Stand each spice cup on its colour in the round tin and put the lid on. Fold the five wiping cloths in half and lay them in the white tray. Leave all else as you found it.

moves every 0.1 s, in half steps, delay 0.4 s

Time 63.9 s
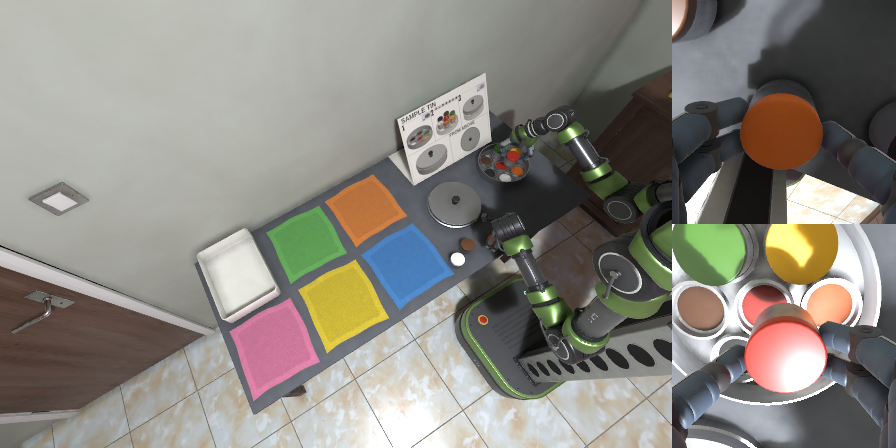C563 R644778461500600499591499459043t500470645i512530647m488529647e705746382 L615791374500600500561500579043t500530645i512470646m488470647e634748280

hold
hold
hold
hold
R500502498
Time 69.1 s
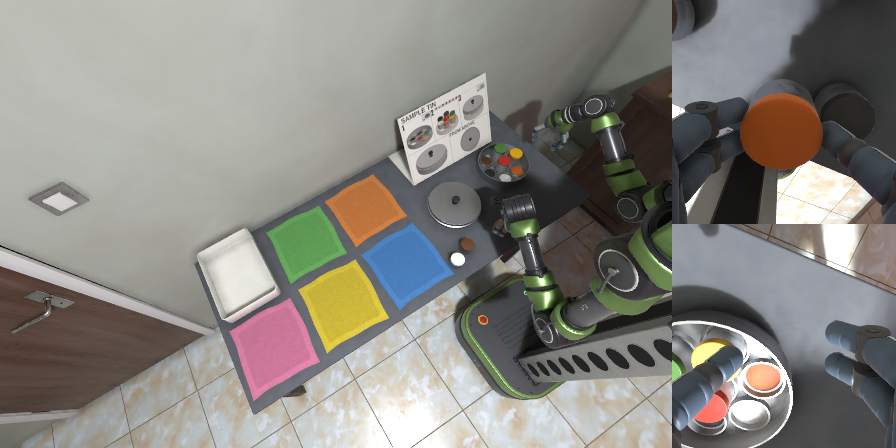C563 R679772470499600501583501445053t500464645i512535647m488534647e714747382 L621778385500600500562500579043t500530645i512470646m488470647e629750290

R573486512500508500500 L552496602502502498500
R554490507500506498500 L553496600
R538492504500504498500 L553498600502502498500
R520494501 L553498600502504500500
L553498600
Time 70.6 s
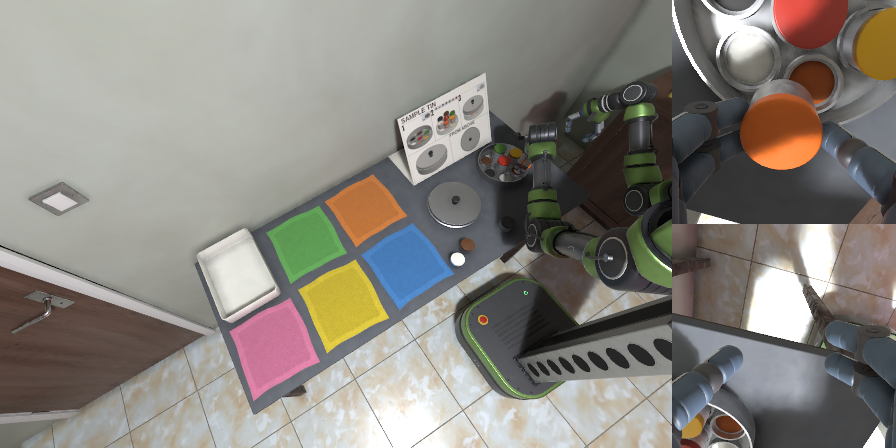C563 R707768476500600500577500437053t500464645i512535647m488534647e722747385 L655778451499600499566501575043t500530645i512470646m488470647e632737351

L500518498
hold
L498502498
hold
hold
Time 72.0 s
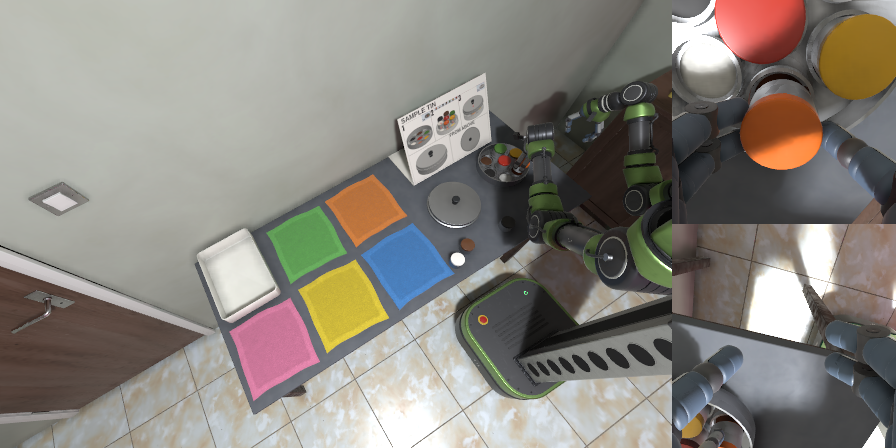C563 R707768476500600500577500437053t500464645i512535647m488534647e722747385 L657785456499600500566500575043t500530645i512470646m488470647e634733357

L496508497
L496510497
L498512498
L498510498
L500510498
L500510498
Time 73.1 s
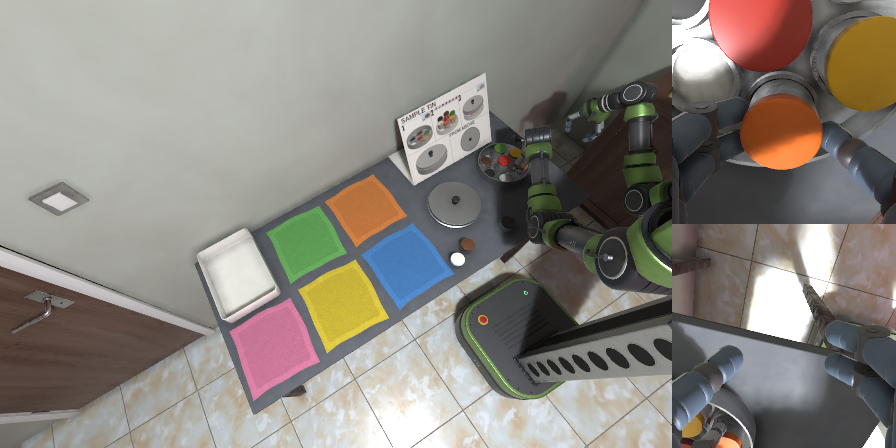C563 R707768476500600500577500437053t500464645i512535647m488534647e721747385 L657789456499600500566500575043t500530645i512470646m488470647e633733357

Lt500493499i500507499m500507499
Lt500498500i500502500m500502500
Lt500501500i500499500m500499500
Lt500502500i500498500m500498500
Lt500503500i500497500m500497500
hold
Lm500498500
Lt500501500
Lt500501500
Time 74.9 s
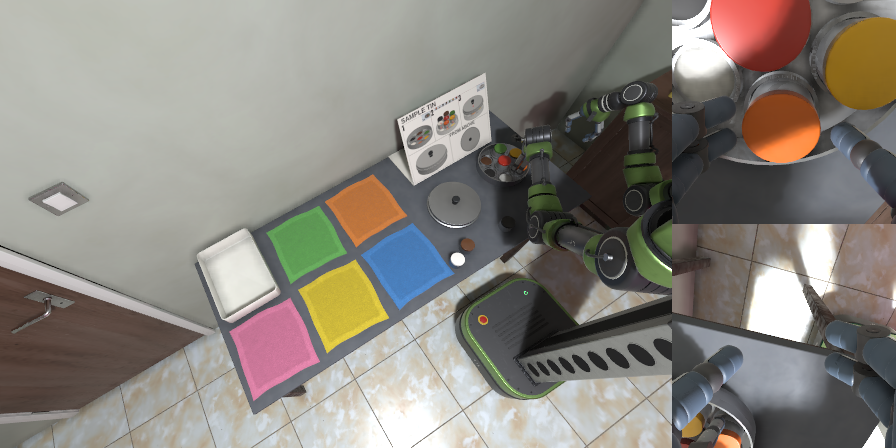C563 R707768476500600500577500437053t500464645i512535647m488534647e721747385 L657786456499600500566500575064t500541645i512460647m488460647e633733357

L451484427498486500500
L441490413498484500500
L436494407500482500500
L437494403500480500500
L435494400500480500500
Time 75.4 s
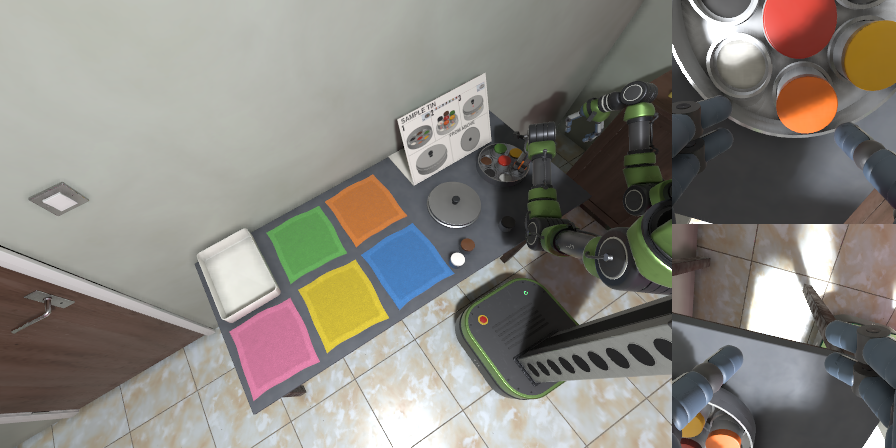C563 R707768476500600500577500437053t500464645i512535647m488534647e721747385 L653778450500600501563500577066t500542645i512459647m488459647e632736353

L435494402498480500500
L435494402498480500500
L435496402498482500500
L433496402498482500500
L430498404500482502500
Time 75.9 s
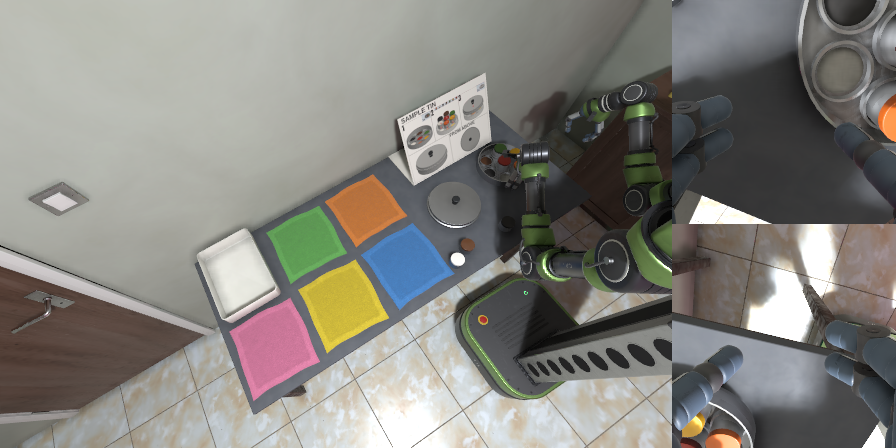C563 R707768475500600500577500437053t500464645i512535647m488534647e721747385 L638777428500600501551499586066t500542645i512459647m488459647e627747330

L430500406500480502500
L430502408500480502500
L428504409498482500500
L426504409498482500500
L423506411498482500500
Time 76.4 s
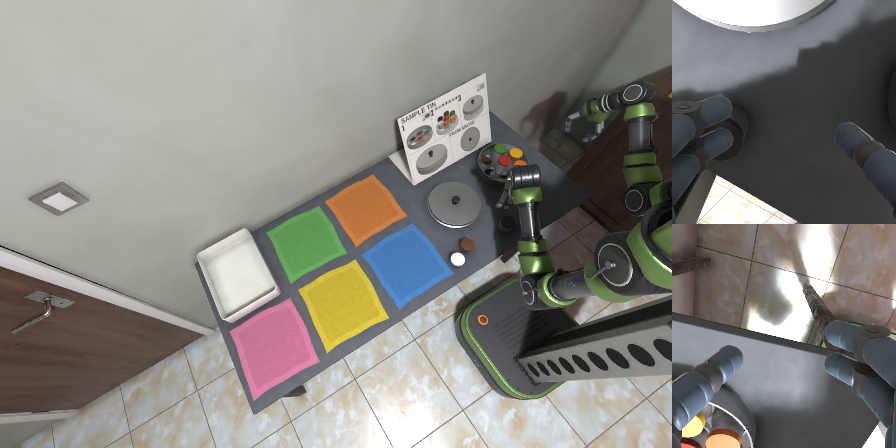C563 R707768475500600500577500437053t500464645i512535647m488534647e721747385 L623776407500600501538499593066t500542645i512459647m488459647e625751310

L423508411500482502500
L425508413500484502500
L425508413500484502500
L425508413500482502500
L423510413498482502500
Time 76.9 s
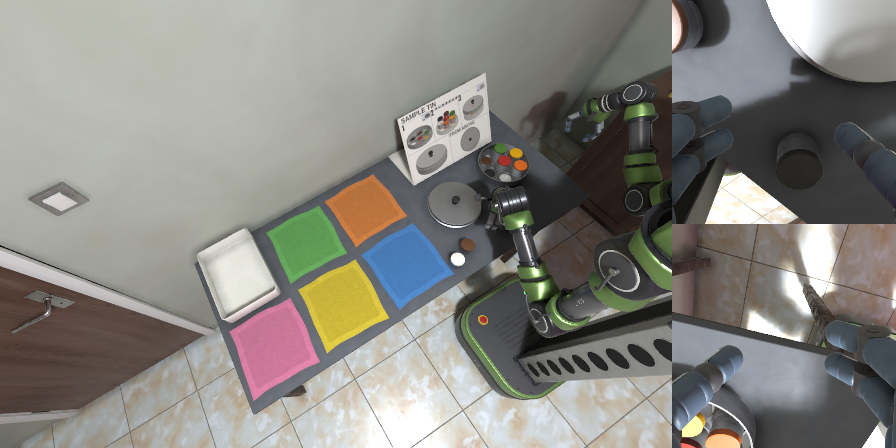C563 R707768475500600500577500437053t500464645i512535647m488534647e721747385 L607777388501600500525499597066t500542645i512459647m488459647e628751294

L423510413498482502500
L428508418498484500500
L435508425500486500500
L449512439500488502500
L461518455500490502500
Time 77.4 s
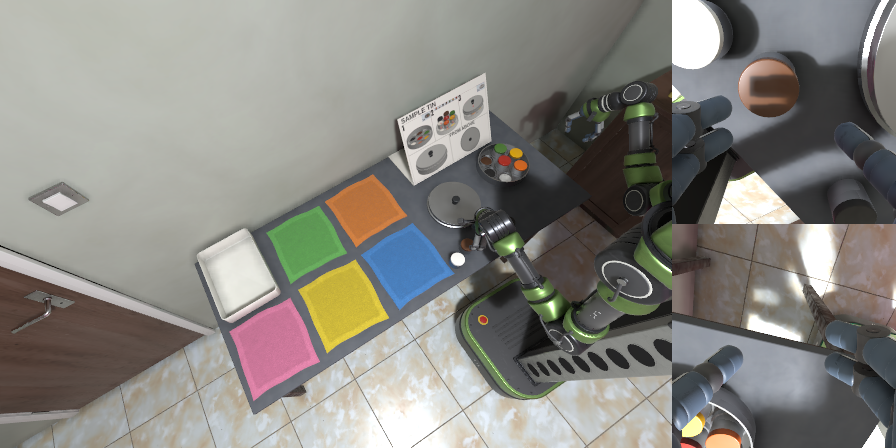C563 R707768475500600500577500437053t500464645i512535647m488534647e721747385 L592779372500600501513499599066t500542645i512459647m488459647e636749286

L476526472
L486530484
L495536493
L499536496
L500534498
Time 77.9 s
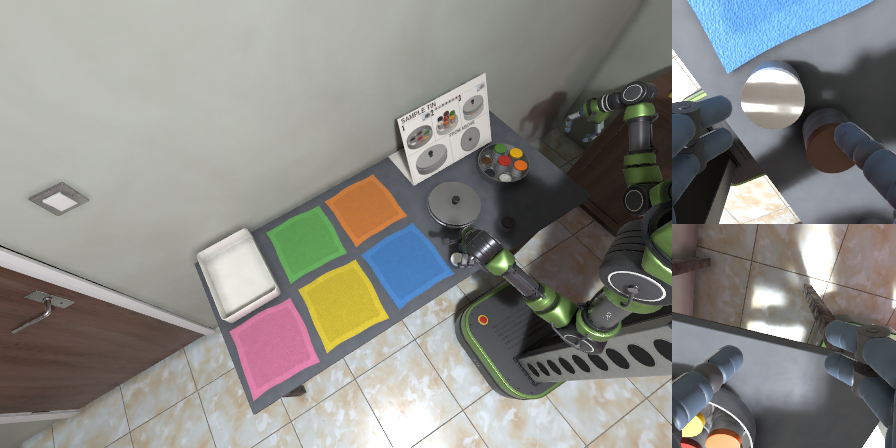C563 R707768475500600500577500437053t500464645i512535647m488534647e721747385 L580782358500600501504499600066t500542645i512459647m488459647e644748287

L500528498
L500520498
hold
hold
hold
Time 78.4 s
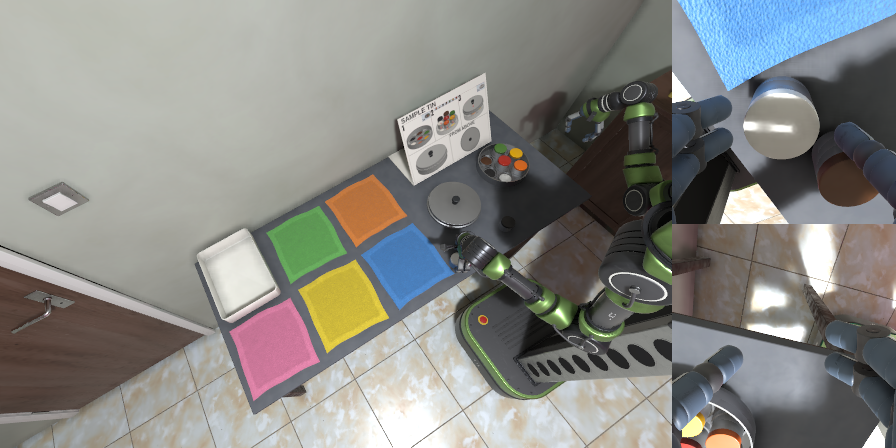C563 R707768475500600500577500437053t500464645i512535647m488534647e721747385 L579789357500600500503500600066t500542645i512459647m488459647e645748287

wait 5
Lt500495500i500505500m500505500
hold
Lt500495500i500505500m500505500
Lt500495500i500505500m500505500
Lt500495500i500505500m500505500
Lt500495500i500505500m500505500
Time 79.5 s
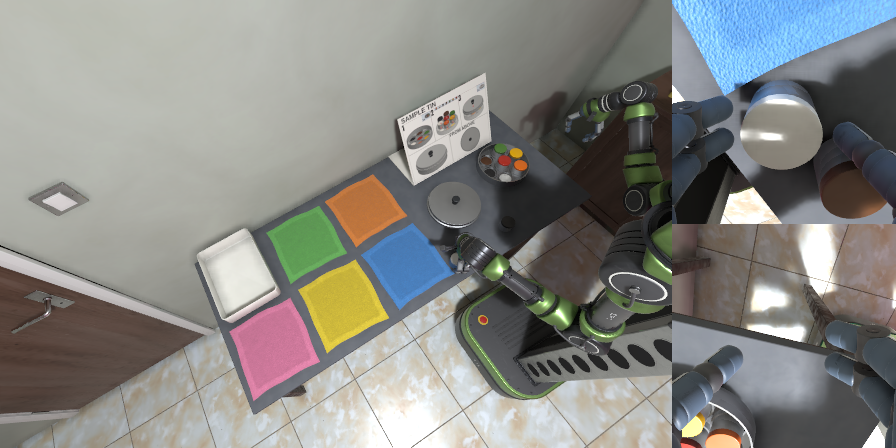C563 R707768475500600500577500437053t500464645i512535647m488534647e721747385 L579791357500600500503500600062t500540645i512461647m488461647e646748286

Lt500495500i500505500m500505500
Lt500495500i500505500m500505500
Lt500499500i500505500m500505500
Lt500498499i500502499m500502499
Lt500493499i500505499m500505499
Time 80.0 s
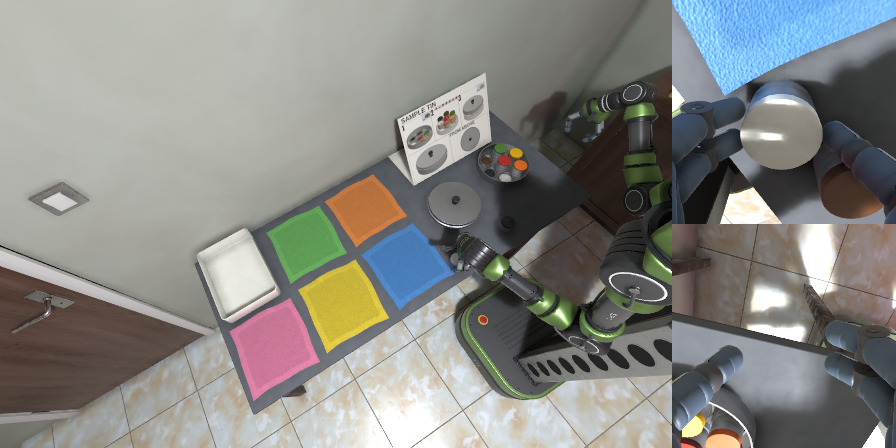C563 R707768475500600500577500437053t500464645i512535647m488534647e721747385 L579791357500600500503500600045t500531645i512469647m488469647e646748286

Lt500488497i500507498m500507498
Li500508498m500508498
Lt500489497i500509498m500509498
hold
Lt500490498
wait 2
L500488498
L500472498
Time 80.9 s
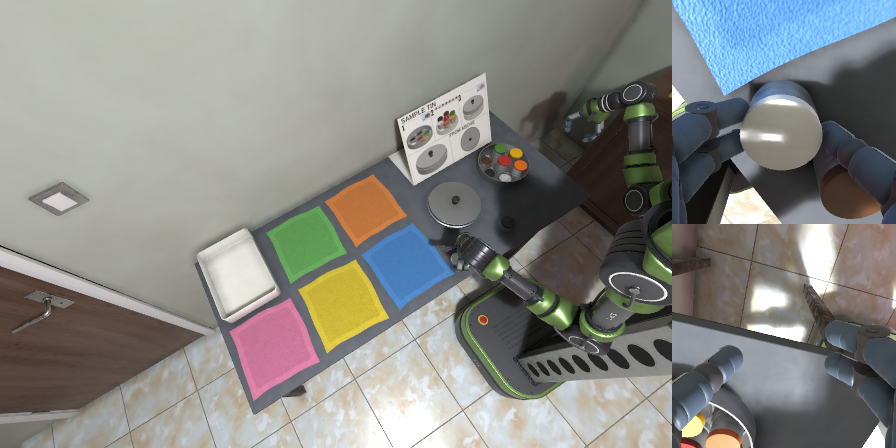C563 R707768475500600500577500437053t500464645i512535647m488534647e721747385 L579791357500600500503500600043t500530645i512470646m488470647e646748286

L500452498
L502438500
L507434509500504500500
L515442521500512500500
L530460541500524500500
L545478560500534500500
L553490573500540500500
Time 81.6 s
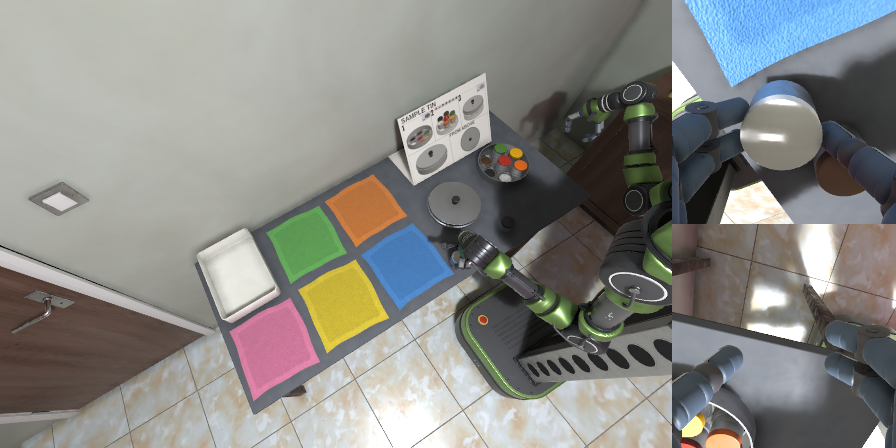C563 R707768475500600500577500437053t500464645i512535647m488534647e721747385 L579783357500600500503500600043t500530645i512470646m488470647e644748287

L559496576500542498500
L558498578500544498500
L560498581500544498500
L560498581500544500500
L560496581502544498500
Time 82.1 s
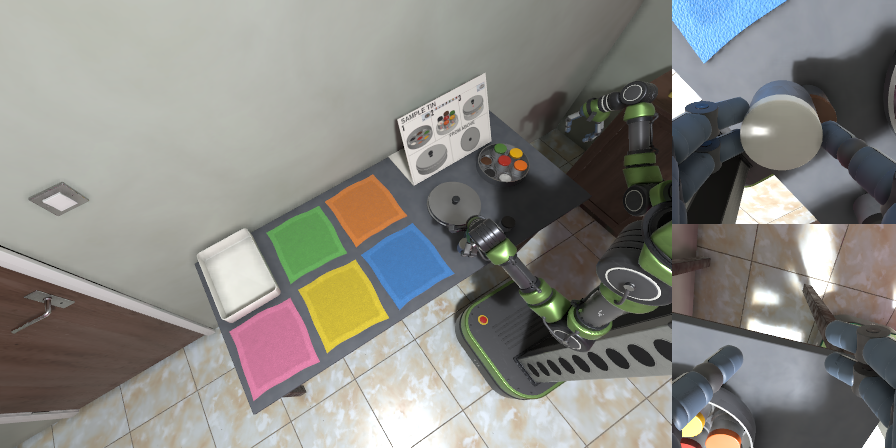C563 R707768475500600500577500437053t500464645i512535647m488534647e721747385 L586777367499600500521500598043t500530645i512470646m488470647e638750289

L560496579502544498500
L558496578502544498500
L558496580500544498500
L558498580500544498500
L558498578500544498500
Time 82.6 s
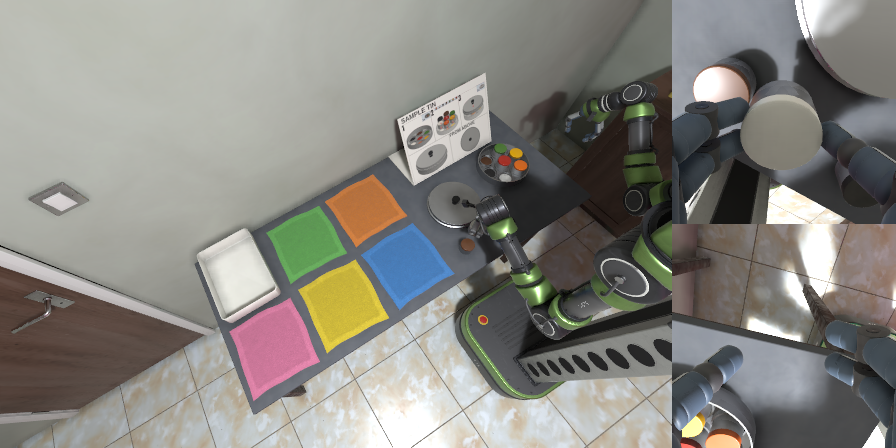C563 R707768475500600500577500437053t500464645i512535647m488534647e721747385 L599777384499600499551501586043t500530645i512470646m488470647e628751298

L557498576500542500500
L557498576502542500500
L557498576502544500500
L556500578502544498500
L556498578500544498500
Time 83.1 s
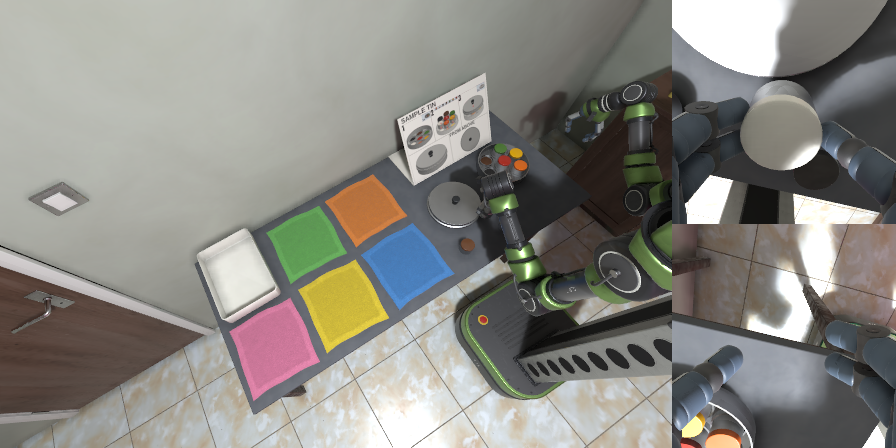C563 R707768476500600500577500437053t500464645i512535647m488534647e721747385 L611776402500600499576501564043t500530645i512470646m488470647e622750313

L555500576500544498500
L557498576500544498500
L557500576502544498500
L555498576502542500500
L555498576502542500500
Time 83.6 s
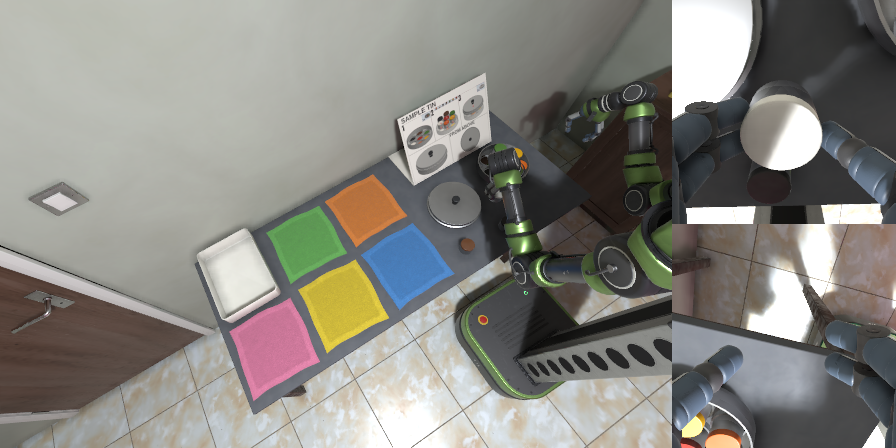C563 R707768476500600500577500437053t500464645i512535647m488534647e721747385 L625777421499600500594501533043t500530645i512470646m488470647e621745335

L553498571500542500500
L545502562500538498500
L535506548500532498500
L523520530502520498500
L514530516502510500500
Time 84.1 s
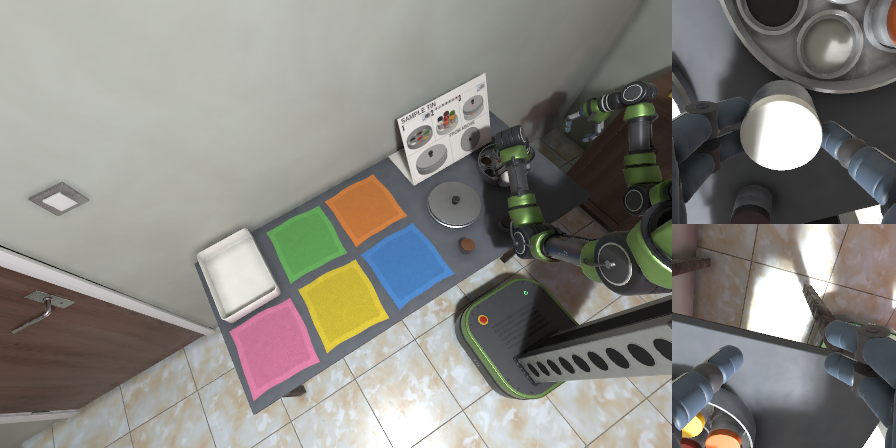C563 R707768476500600500577500437053t500464645i512535647m488534647e721747385 L637777438499600500600501501043t500530645i512470646m488470647e624735355

L505536505
L502532500
L500522498
hold
hold
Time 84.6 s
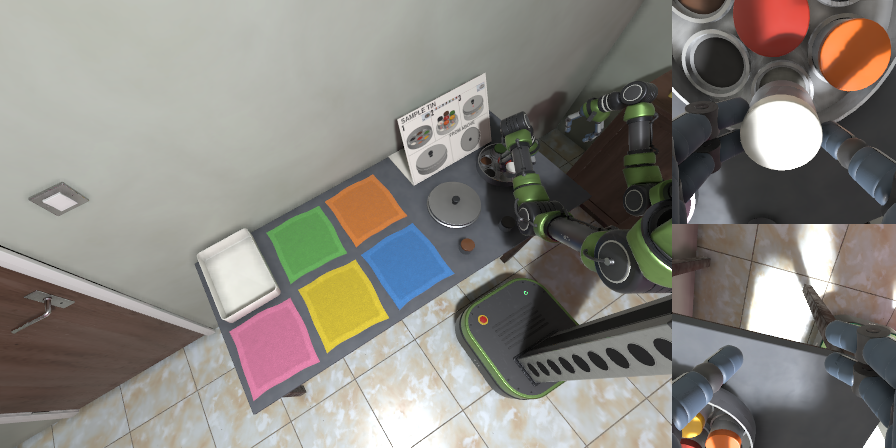C563 R707768476500600500577500437053t500464645i512535647m488534647e721747385 L643780447500600500599500483043t500530645i512470646m488470647e626729363

hold
hold
hold
L498500498
L496504497
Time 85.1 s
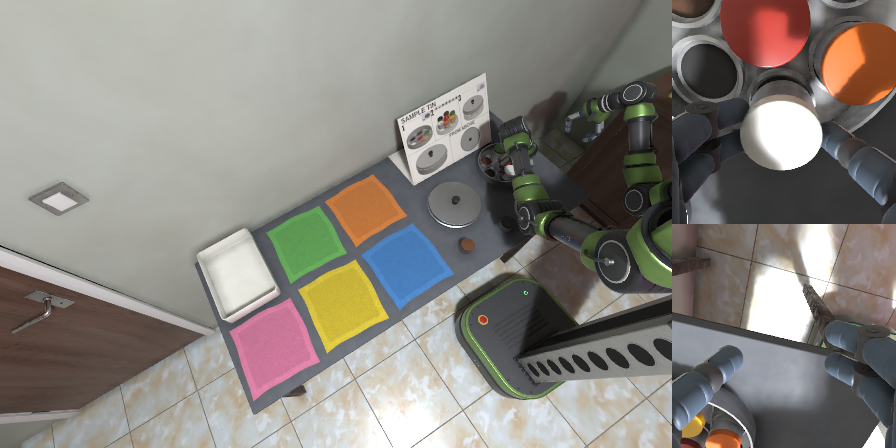C563 R707768476500600500577500437053t500464645i512535647m488534647e721747385 L644785447500600500599500483043t500530645i512470646m488470647e626729363

L496508497
L496510497
L498510498
L498510498
L500510498
L500510498
L500508498
